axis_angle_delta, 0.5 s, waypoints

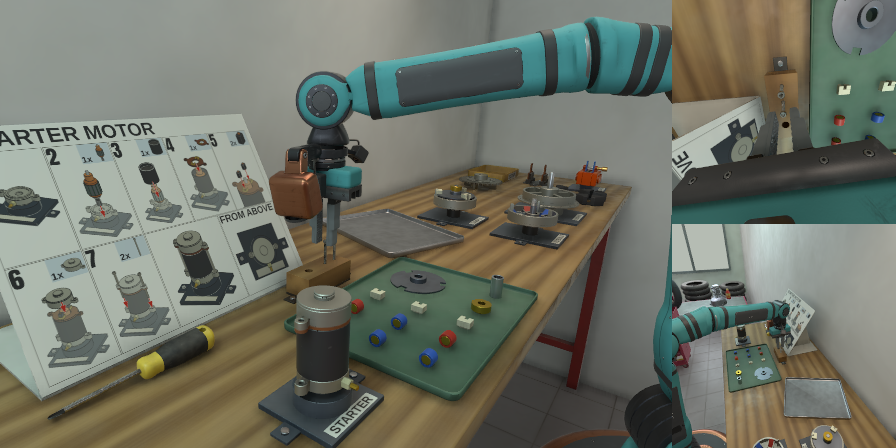R 670 130 88, 0 0 -100, -99 13 0, 17. Camera 387 825 339, 34 -90 -29, -93 -36 3

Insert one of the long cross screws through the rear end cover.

position: 0.0 0.0 0.0; rotation: -0.46 -0.80 0.38 0.2; gripper: 1.3
